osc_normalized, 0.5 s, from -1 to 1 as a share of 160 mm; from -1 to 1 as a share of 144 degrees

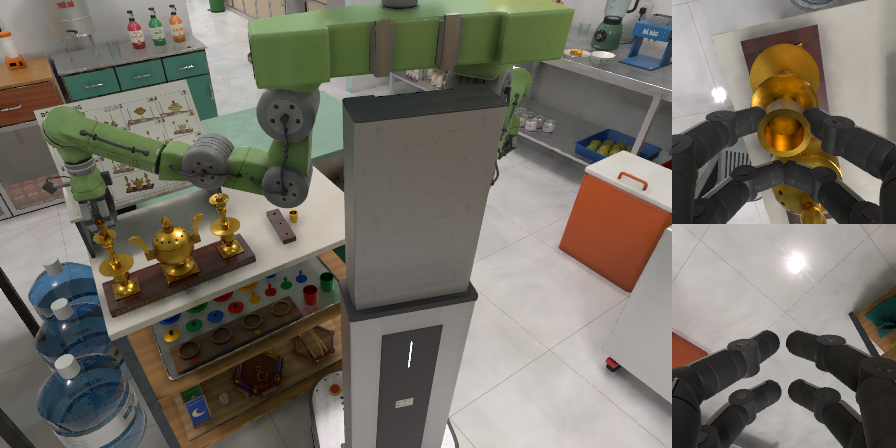R 388 -464 206, 22 -10 -97, 42 91 0, 3, tips 19 -10 146, 18 10 146, -18 10 147, -18 -10 147. L 209 666 251, -1 0 -100, 99 12 -1, 20, tips 19 18 146, 18 -18 146, -18 -4 141, -18 5 141. Base. Camera -758 266 901, 78 -14 -61, -20 -98 -3

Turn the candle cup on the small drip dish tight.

[0.000, 0.000, 0.000, 0.000, 0.000, 0.000, 0.94, 0.000, 0.000, 0.000, 0.000, 0.000, 0.000, 0.000, 0.000, 0.000, 0.000, 0.000, 0.000, 0.000, 0.000, 0.000, 0.000, -0.002, -0.001, 0.65, 0.004, 0.207, 0.110, -0.006, -0.282, 0.181, 0.000, -0.179, 0.116, 0.000, 0.183, 0.118, 0.000, 0.000, 0.000]
